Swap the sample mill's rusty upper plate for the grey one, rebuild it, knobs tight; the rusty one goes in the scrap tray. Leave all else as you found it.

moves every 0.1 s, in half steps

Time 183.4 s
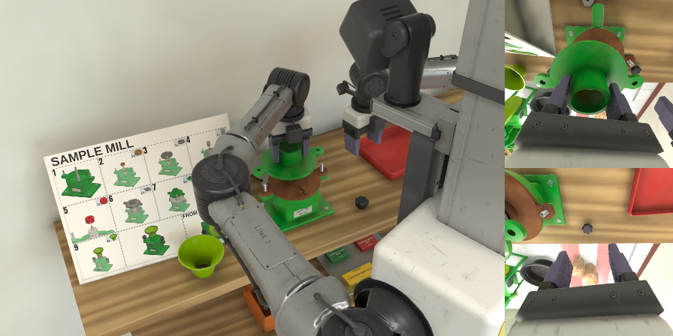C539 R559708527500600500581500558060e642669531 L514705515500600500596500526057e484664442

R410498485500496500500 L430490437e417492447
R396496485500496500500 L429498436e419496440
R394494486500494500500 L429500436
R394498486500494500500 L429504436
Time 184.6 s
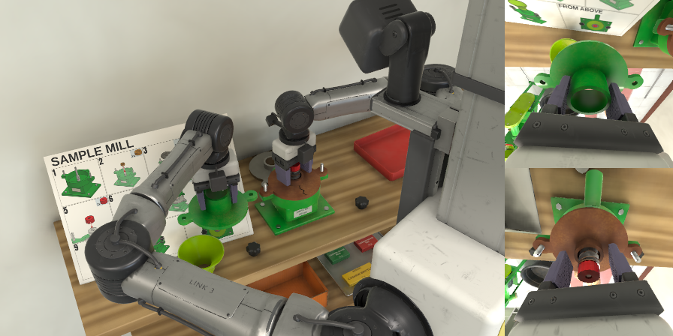C539 R520725520500600499576500565060e600676534 L476705479500600500596500526057e447665404

R501520501
R501512501 L500498500
R500506500
L500498500
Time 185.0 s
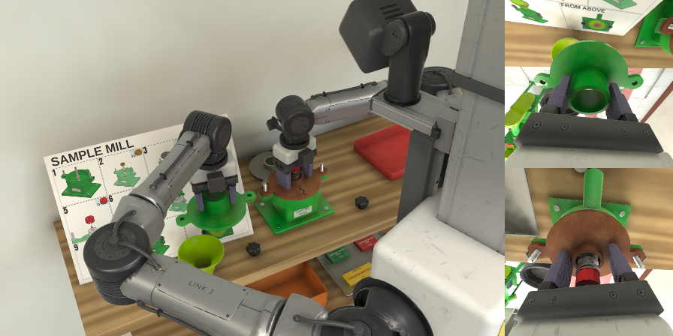C539 R520727520500600500576500565060e600678534 L476705479500600500596500526057e446665403

hold
hold
R499500501500500500460
R499500501500500500460
R500500500500500500460
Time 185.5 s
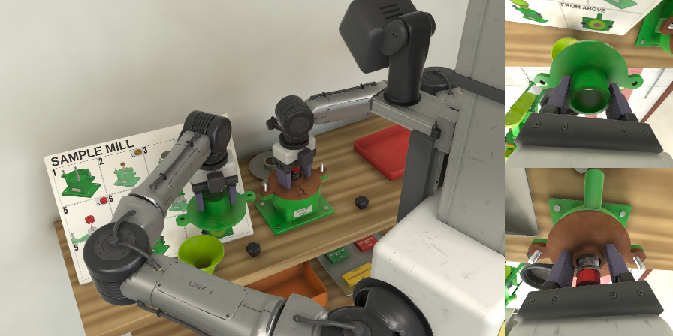C539 R520727520500600500576500565050e600678534 L476705479500600500596500526057e446665403

R500500500500500500460
R500500500500500500460
R500500500500500500490
R500498500500500500490
R500492500500500500490
R500482500
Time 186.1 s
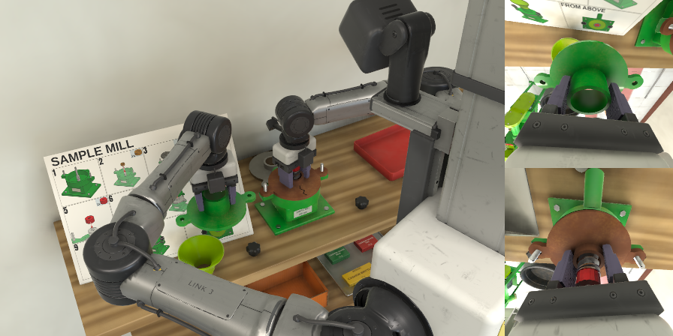C539 R520727520500600500576500565044e600678534 L476705479500600500596500526057e446665403

R499464501
R499444501
R500424503
R506416506e507454504
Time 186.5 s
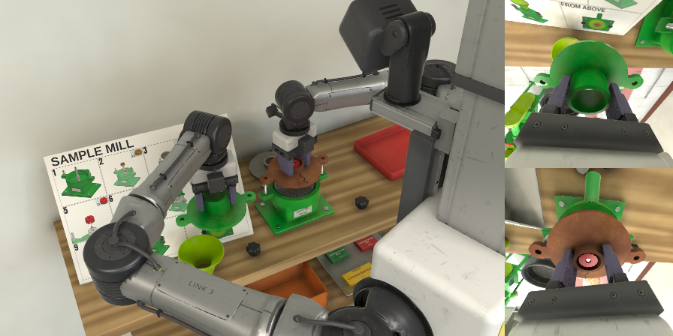C539 R520715520500600499576500565044e600674534 L476705479500600500596500526057e446665403

R534434526 Le500496500
R565456549
R584480560501498499500
R590494563
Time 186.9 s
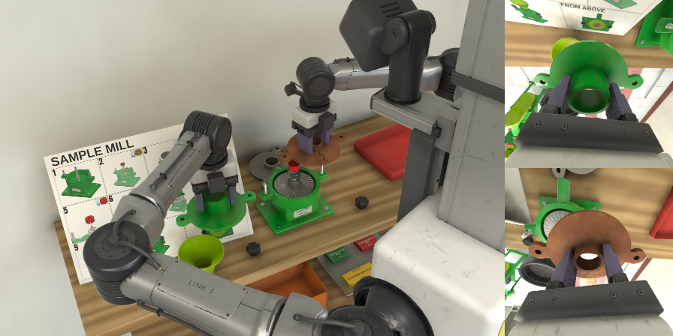C539 R534708530501600500576500566044e613668536 L476705479500600500596500526057e446665403

R588500562500498500500
R586500562
R587504563
R588508562500498500500
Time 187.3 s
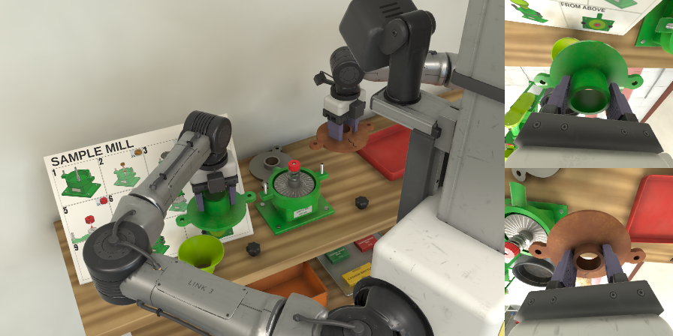C539 R553710543500600500575500566044e632669534 L476705479500600500596500526057e446665403

R587516560
R583524559
R581534557501498499500
R577540556
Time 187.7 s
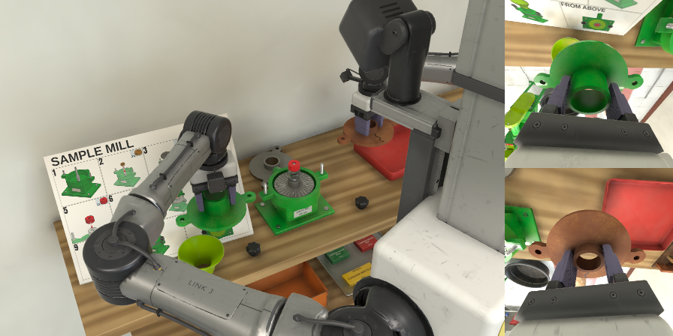C539 R571717556500600500574500568044e647671530 L476705479500600500596500526057e446665403

R576546555
R574550553500500500500
R576552552500498500500
R573550552
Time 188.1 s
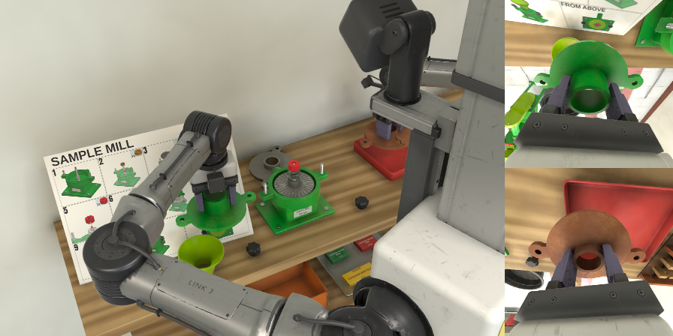C539 R587729567500600500573500569044e656673526 L476705479500600500596500526057e446665403

R565544546
R553536540501498501500
R538524527
R522512517
